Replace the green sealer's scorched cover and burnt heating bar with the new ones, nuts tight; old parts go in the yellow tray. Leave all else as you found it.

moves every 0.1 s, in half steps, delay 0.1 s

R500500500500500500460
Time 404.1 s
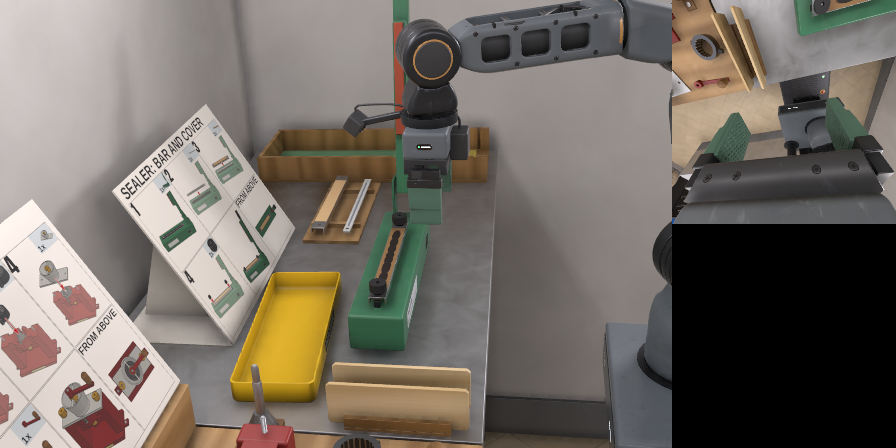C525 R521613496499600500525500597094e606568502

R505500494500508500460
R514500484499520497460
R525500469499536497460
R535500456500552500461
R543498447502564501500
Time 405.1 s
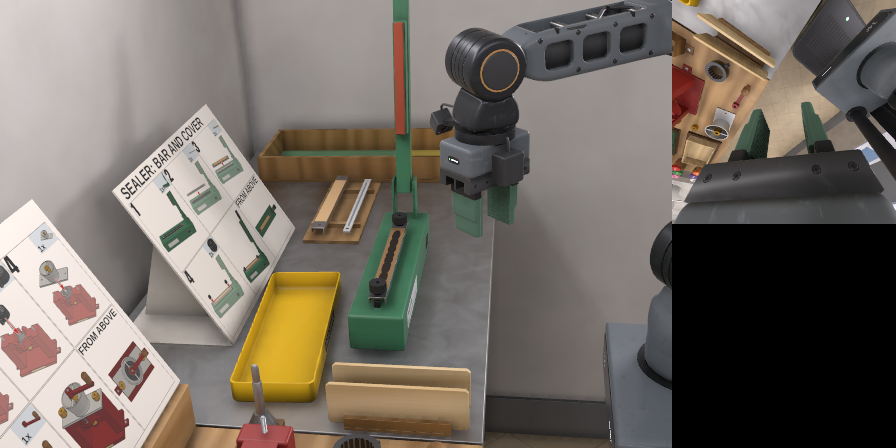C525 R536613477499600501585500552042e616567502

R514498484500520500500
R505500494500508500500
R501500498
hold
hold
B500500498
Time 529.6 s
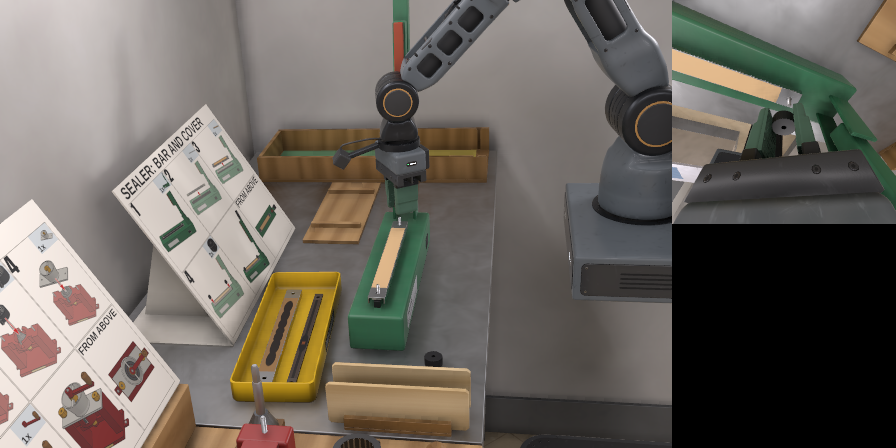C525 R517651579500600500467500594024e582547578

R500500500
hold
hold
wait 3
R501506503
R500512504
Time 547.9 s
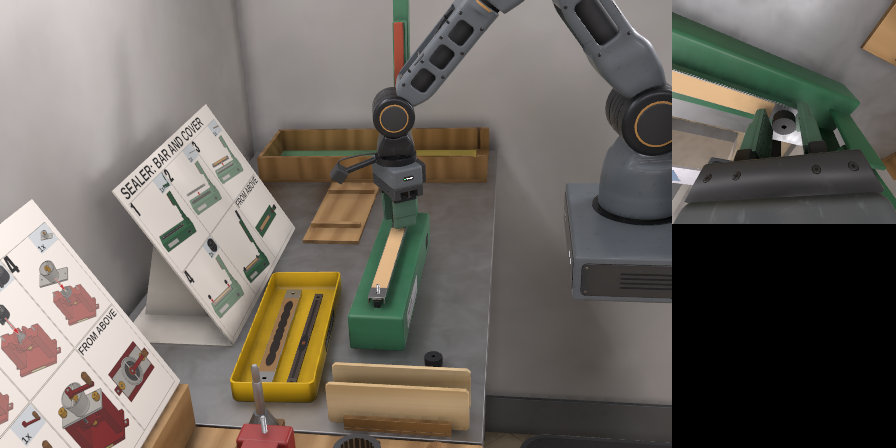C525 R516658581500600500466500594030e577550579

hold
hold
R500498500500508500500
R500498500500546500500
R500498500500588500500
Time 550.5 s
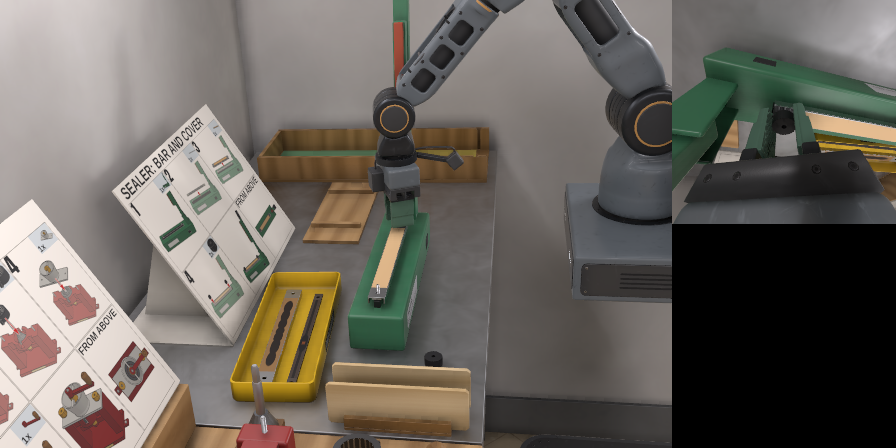C525 R516658581500600500520500402025e577550579

hold
hold
hold
R500500500500492500500
R500500500500454500500
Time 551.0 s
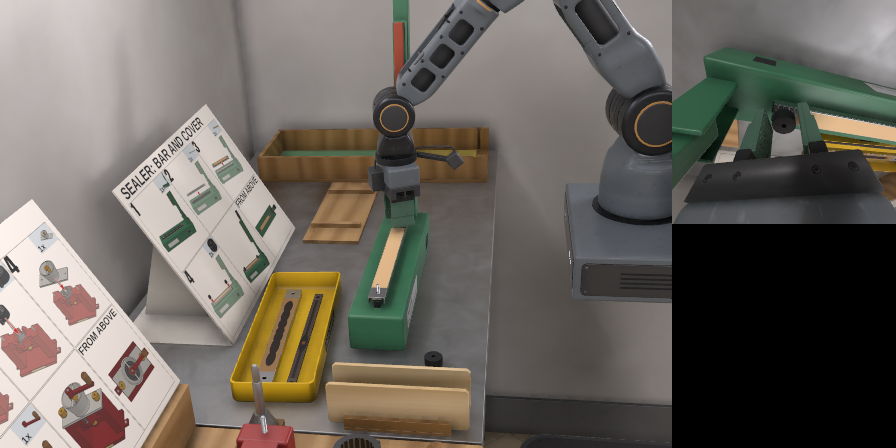C525 R516657581500600500521500402034e577550579

R500500500500414500500
R500500500500392500500
R500500500500388500500
R500500500498390499500
R502500501498390499500
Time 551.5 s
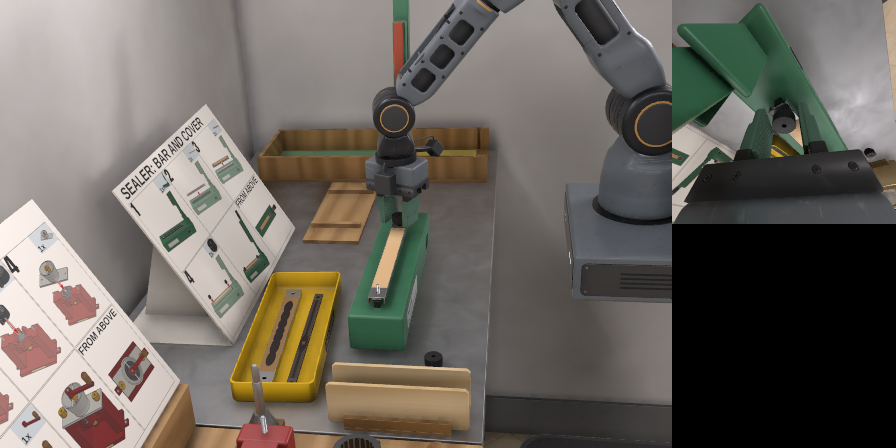C525 R516657581500600500586500450034e577550579

R501500503499390502500
R500500500499390502500
R500500500498390499500
R500500500498390499500
R500500500500390500500
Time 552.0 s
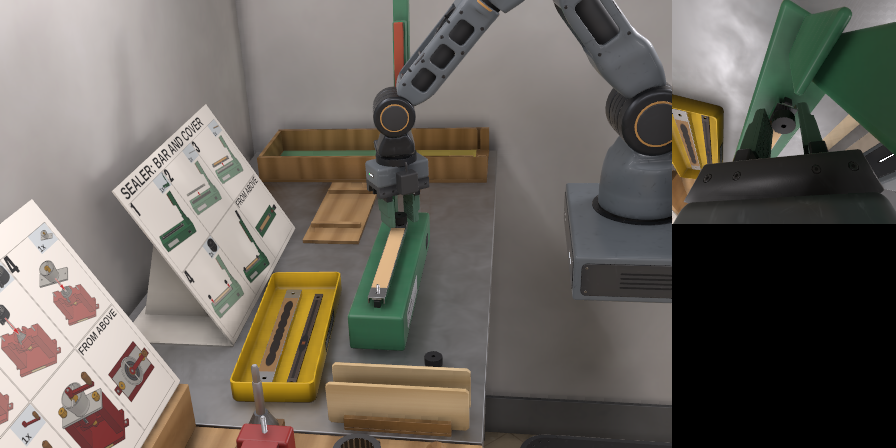C525 R516658581500600500583500556034e577550579

R500500500500390500500
R500500500500388500500
R500500500500388500500
R500500500498390499500
R500500500498396499500
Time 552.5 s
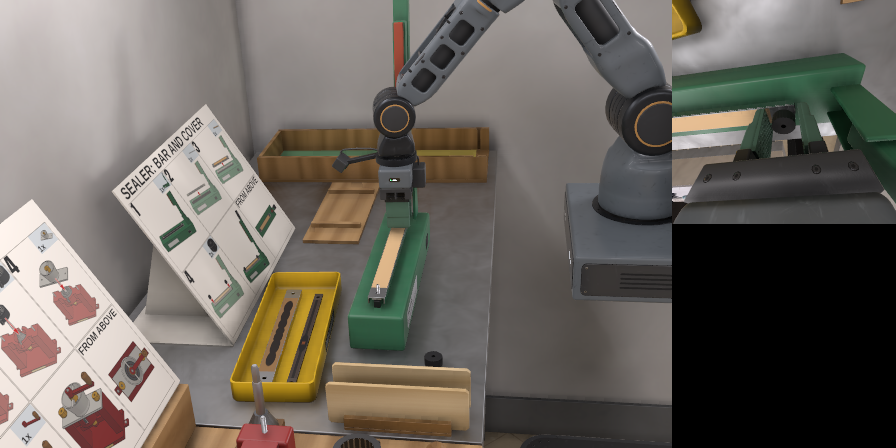C525 R516657581500600500505500600034e577550579

R499500502499436502500
R500500500499476502500
hold
R500500500501500498466
hold
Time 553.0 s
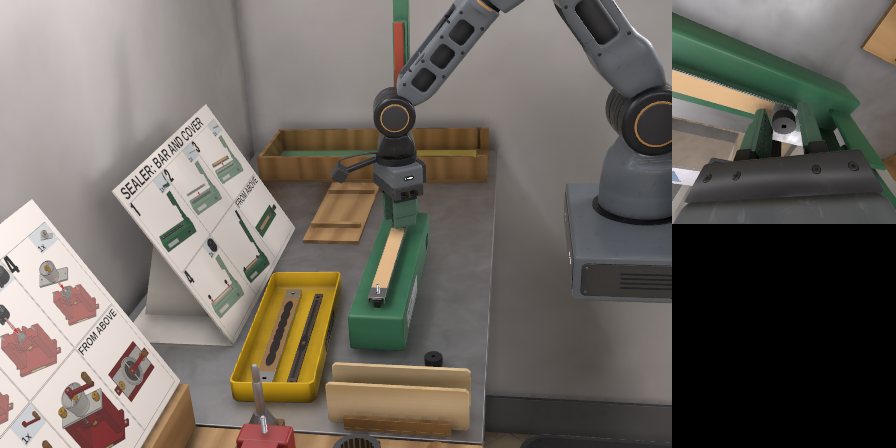C525 R516658581500600500466500594034e577550579

hold
hold
hold
hold
R500500500500508500500
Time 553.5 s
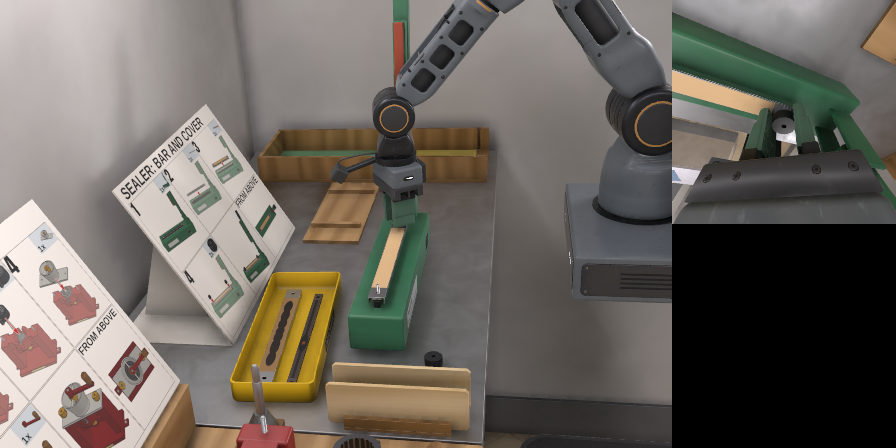C525 R516658581500600500467500594024e577550579

R500500500500546500500
R500500500500586500500
R500500500502606501500
R500500500502610501500
R500500500502610501500
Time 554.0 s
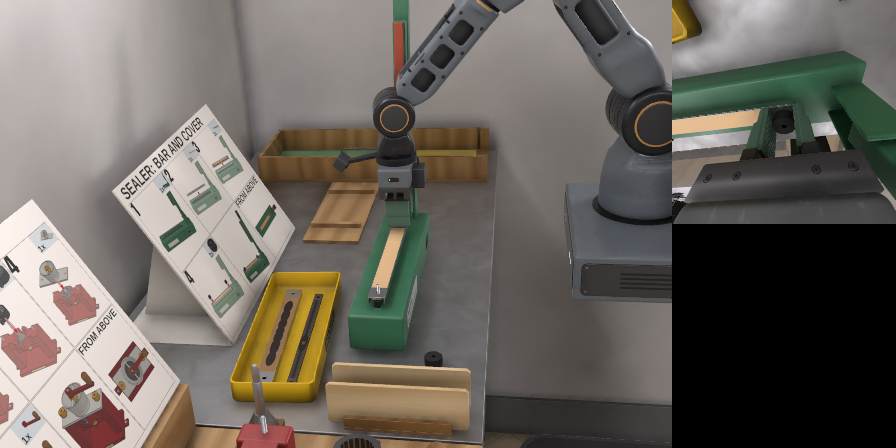C525 R516658581500600500529500596024e577550579

R499500502503610499500
R499500502501610498500
R499500502501610498500
R500500500501610498500
R500500500501612498500
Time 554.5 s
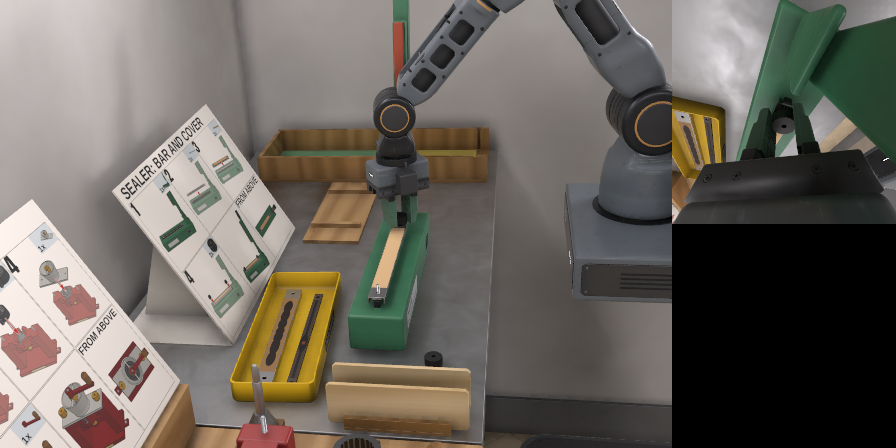C525 R516658581500600500597500525024e577550579

R500500500501610498500
R500500500501610498500
R500500500501610498500
R500500500501612498500
R500498500501612498500
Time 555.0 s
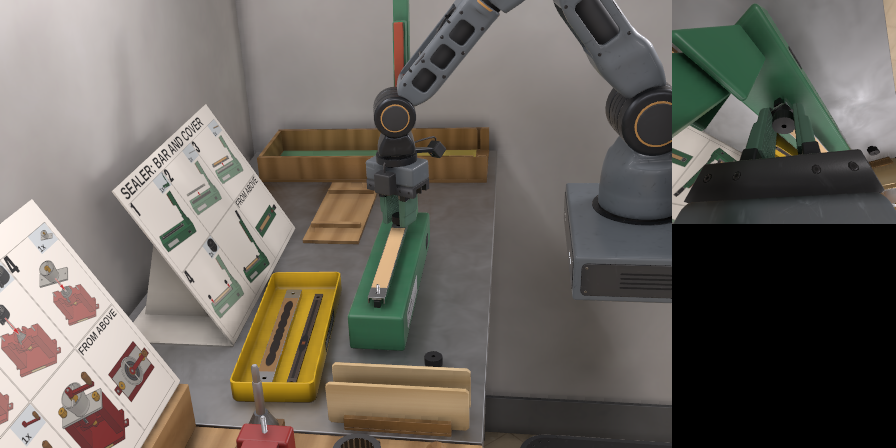C525 R516658581499600500572500431024e577550579

R500498500501604498500
R500498500501564498500
R500498500501524498500
hold
R500498500500500500500
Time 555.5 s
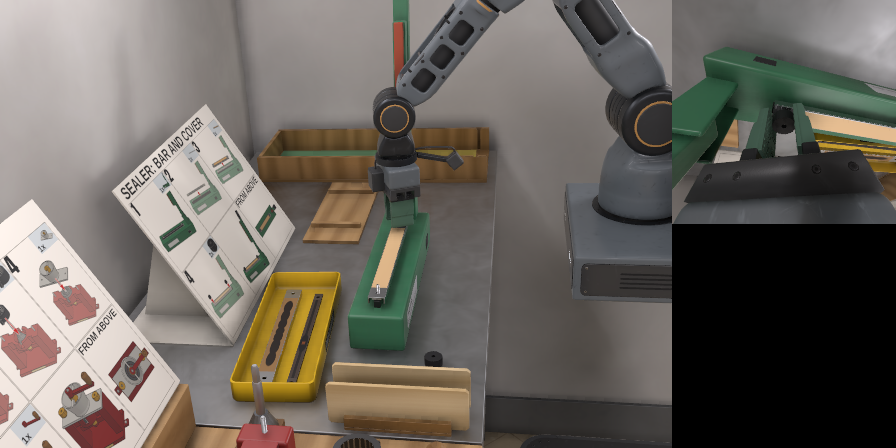C525 R516658581500600500520500402024e577550579

hold
hold
R500498500500500500510
hold
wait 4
R502502501500492500500
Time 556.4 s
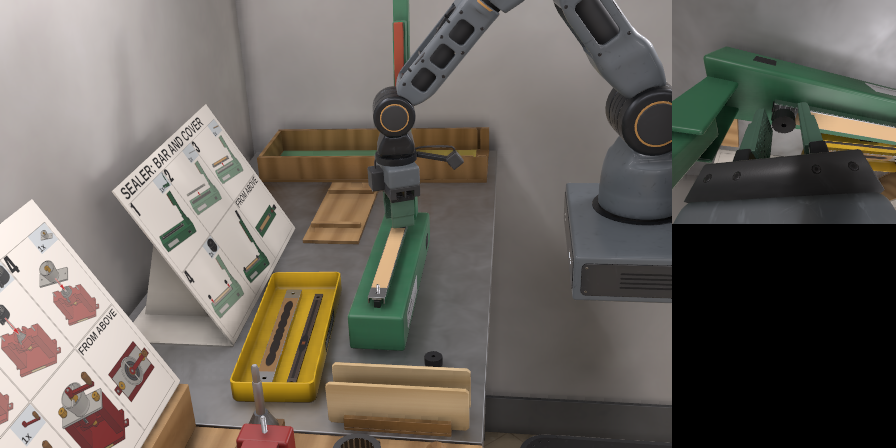C525 R516657581500600500520500402034e577550579

R502502501500454500500
R500500500500414500500
R500500500500394500500
R500500500498390499500
R500500500498390499500
